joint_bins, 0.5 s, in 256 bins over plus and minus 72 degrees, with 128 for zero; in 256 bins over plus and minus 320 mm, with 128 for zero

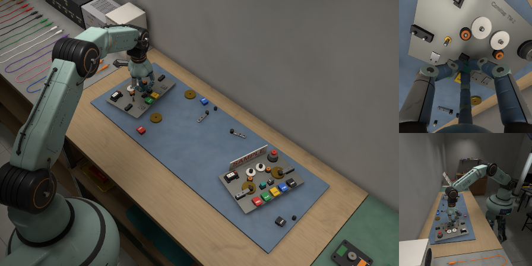R joints 67 56 63 6 58 11, 247 -606 923, 1 -2 -100, 15 -99 2, 11, tips 0 -13 146, 13 7 146, -12 7 146. Torso joints 310. Base. Camera -726 116 2085, 43 -47 -77, -72 -69 2

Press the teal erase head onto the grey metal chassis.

128 129 128 128 127 128 0 128 128 128 128 128 128 128 129 128 128 128 128 128
